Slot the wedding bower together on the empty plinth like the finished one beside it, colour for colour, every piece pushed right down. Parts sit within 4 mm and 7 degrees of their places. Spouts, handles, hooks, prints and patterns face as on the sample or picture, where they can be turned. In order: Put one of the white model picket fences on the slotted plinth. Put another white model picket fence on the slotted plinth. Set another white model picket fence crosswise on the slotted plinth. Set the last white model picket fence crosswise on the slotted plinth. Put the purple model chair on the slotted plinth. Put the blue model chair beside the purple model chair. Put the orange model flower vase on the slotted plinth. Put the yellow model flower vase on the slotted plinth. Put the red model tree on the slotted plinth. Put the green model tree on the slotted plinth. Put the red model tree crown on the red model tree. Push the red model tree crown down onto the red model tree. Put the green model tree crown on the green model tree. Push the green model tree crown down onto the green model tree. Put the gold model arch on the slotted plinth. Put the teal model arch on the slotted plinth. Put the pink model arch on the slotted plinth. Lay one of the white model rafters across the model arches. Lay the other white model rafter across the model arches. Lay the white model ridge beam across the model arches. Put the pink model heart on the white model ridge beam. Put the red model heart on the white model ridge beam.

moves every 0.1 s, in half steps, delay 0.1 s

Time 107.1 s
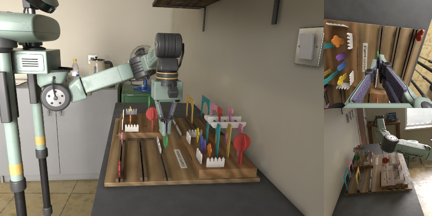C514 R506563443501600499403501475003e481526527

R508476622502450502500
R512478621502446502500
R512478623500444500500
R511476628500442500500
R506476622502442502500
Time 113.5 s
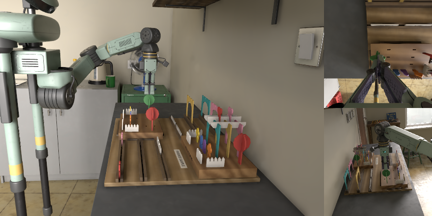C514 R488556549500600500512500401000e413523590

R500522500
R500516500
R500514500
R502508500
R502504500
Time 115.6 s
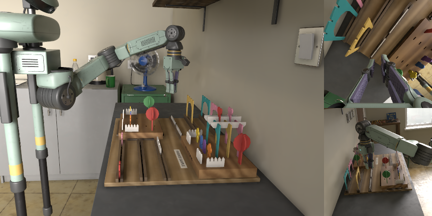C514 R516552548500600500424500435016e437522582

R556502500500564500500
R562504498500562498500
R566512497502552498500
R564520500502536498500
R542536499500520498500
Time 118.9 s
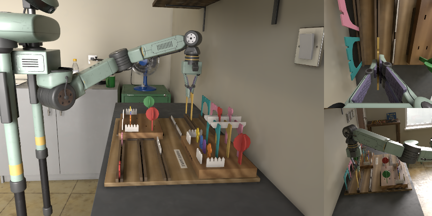C514 R534556549500600500401500488002e451523573

R399490493
R405496452
R416498420500500502500
R427500403
R433502400
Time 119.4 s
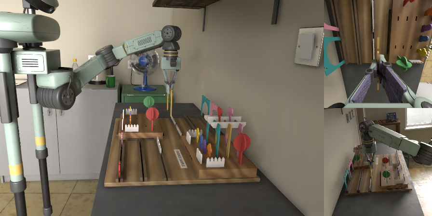C514 R510553543501600501401501488002e433520583

R434504412
R437504434
R439506458
R444510480
R459512493
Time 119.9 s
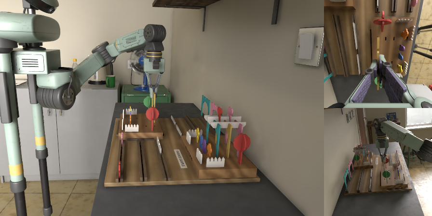C514 R492554524501600501401501488002e429517583

R474512500
R488508501
hold
hold
hold
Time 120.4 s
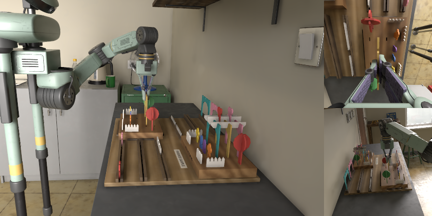C514 R486556523500600500401500488002e425519586

R500504500
R500508500
R500510500
R500510500
R500510500
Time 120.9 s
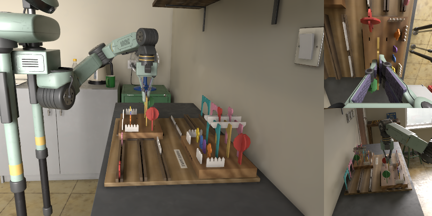C514 R486558523500600500401500488002e425519586

R500508500
R500508500
R500506500500500500500
hold
hold
R500510500
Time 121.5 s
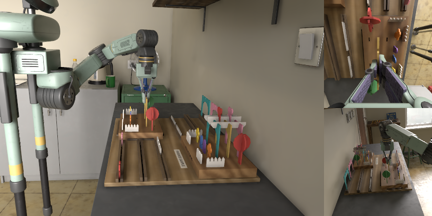C514 R486559523500600500401500488002e425520586

R500518500
R500524500
R502524500
R502518500
hold
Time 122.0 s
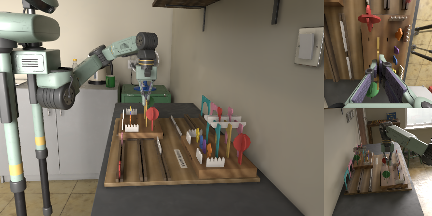C514 R486562523500600500401500488003e425522587

hold
R500510500500500500510
R500506500
R500502500
R500494500
R500494500
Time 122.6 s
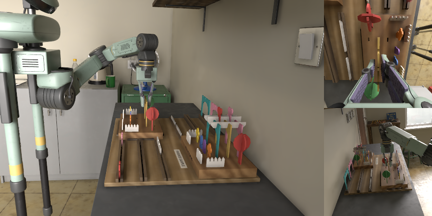C514 R486563523500600500401500488016e425522587

R500490500
R500470500
R502448502
R515442507
R535452514
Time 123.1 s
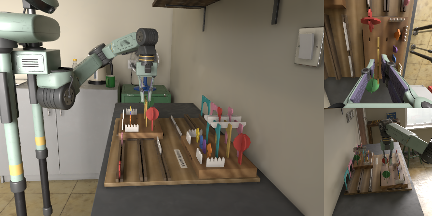C514 R486556523500600500401500488016e425519586

R568470525
R597488537
R609500545
R611506546
R613508546
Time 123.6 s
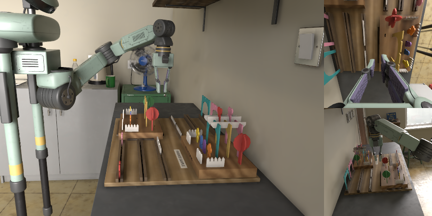C514 R505548531499600499401499488016e436517580

R611508544
R611506544
R611508544
R607512543
R605516543
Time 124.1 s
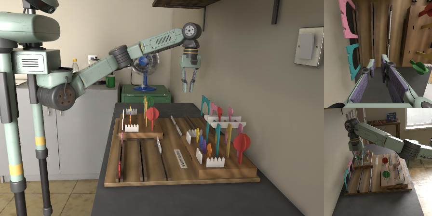C514 R535550542499600499401499488016e455520569

R587524534
R562534524
R535544516
R513550507
R502546504
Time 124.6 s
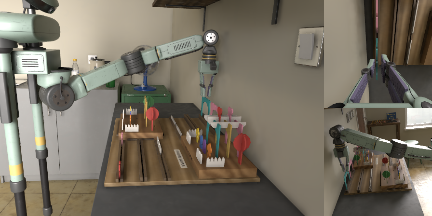C514 R554557550499600499401499488016e469525554

R502534500
R502518498
R500508500
hold
hold
